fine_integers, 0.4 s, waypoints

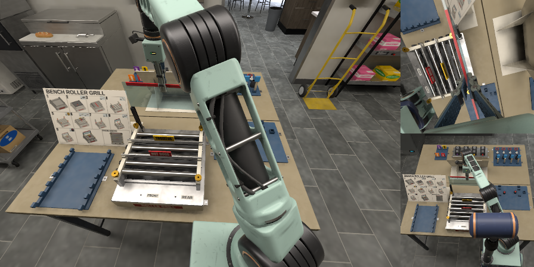R 549 318 346, 0 3 -100, 100 0 0, 3. Base. Head 3 50. Camera -2 139 717, 64 3 -76, 5 -100 0
54883,31762,34648,-22071,-22051,-382,337,0,0,0,522,8689

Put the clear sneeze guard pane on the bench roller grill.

54858,31356,34270,-22117,-22108,-300,0,5,-3,0,530,8686
